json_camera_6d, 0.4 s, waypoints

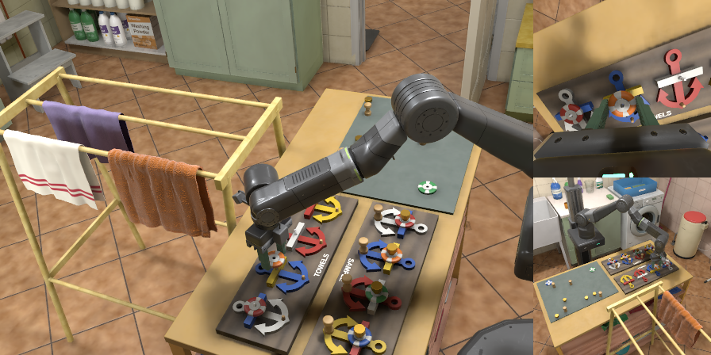R 16 187 1390, 12 76 64, 62 -56 55, 48. Base. Camera 1109, -12 -76 -64
{"arm": {"position": [0.016, 0.187, 1.390], "rotation": [-0.773, -0.336, 0.538, 0.624, -0.557, 0.548], "gripper": 0.048}, "base": [0.000, 0.000, 0.000]}

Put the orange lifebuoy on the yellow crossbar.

{"arm": {"position": [0.016, 0.195, 1.395], "rotation": [-0.774, -0.336, 0.537, 0.624, -0.554, 0.551], "gripper": 0.042}, "base": [0.000, 0.000, 0.000]}
